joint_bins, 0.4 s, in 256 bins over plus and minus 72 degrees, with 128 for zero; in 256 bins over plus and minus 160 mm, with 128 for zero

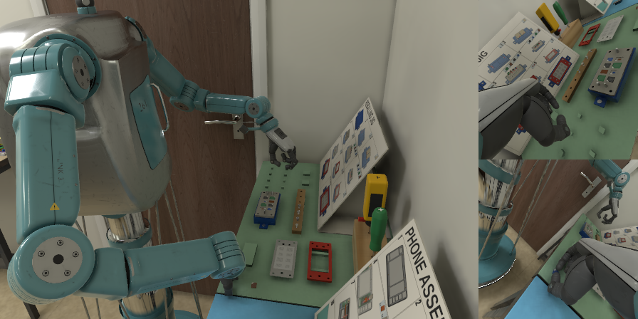R joints 6 51 -41 99 79 -47 -65, 295 -226 -3, 0 1 -100, 18 98 2, 1, tips 18 35 107, 19 57 108, 6 43 74. L joints 26 35 -37 90 49 -54 -13, 482 200 71, 1 0 -100, -77 64 0, 8, tips 18 -31 106, 18 -64 108, 6 -43 74. Torso joints 460. Base. Camera 328 -820 624, 1 89 -45, 100 -4 -6

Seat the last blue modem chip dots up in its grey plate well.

128 129 128 129 128 128 129 0 128 130 127 128 126 127 128 128 126 128 128 128 128 128 128 128 21 128 128 128 128 128 128 128 128 128 128 128 128 128
